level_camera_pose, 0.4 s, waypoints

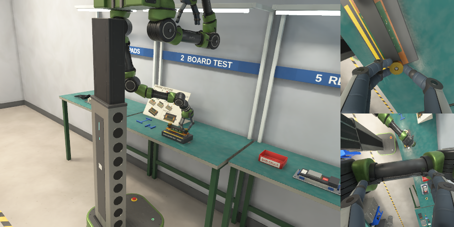R 95 -48 1478, 0 100 0, 79 0 62, 126, tips 0 -75 146, 12 74 147, -12 74 147. L 158 674 1679, -1 100 0, 94 1 35, 21, tips 0 19 145, 12 -19 146, -12 -19 146. Base. Camera 1572, 2 32 95, 100 -6 0
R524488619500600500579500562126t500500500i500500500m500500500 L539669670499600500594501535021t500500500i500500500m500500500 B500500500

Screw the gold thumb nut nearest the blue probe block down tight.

R524488620500600500579500562126 L539669670500600500598500518006t500494498i500504498m500504499
